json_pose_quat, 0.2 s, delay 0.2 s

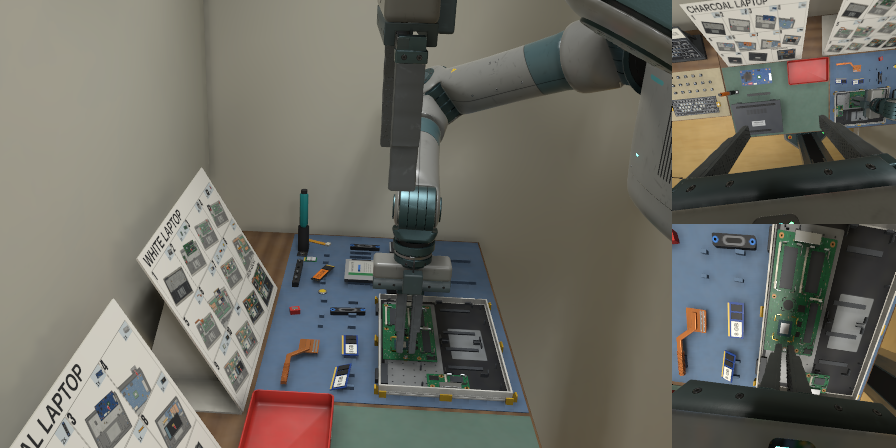R 412 -210 40, 0 0 -100, -100 5 0, 10. L 486 194 513, 0 0 -100, 0 -100 0, 128. Base. Camera 550 908 736, -1 -92 -39, -100 -1 3
{"right": {"position": [0.412, -0.210, 0.040], "rotation": [0.000, -0.691, 0.723, -0.002], "gripper": 0.010}, "left": {"position": [0.486, 0.194, 0.513], "rotation": [0.000, 1.000, 0.001, -0.001], "gripper": 0.128}, "base": [0.000, 0.000, 0.000]}

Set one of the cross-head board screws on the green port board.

{"right": {"position": [0.480, -0.305, 0.066], "rotation": [-0.015, -0.759, 0.648, -0.053], "gripper": 0.018}}
